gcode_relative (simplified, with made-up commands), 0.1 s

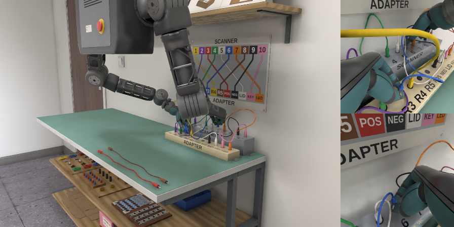R 536 -19 109, 43 37 -82, 64 -76 -1, 0, tips 15 37 125, 17 59 126, 7 45 63, -10 43 56. L 434 112 69, -24 -52 -82, -91 41 0, 0, tips 15 -36 125, 16 -58 126, 6 -45 63, -10 -44 55. Base. Camera -510 -971 444, 60 77 -20, 79 -61 0

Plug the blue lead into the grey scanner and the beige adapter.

T1 G91 G1 X0.0 Y0.0 Z0.0 A0.0 B0.0 C0.0 S0.0
T2 G91 G1 X0.0 Y0.0 Z0.0 A0.0 B0.0 C0.0 S0.0
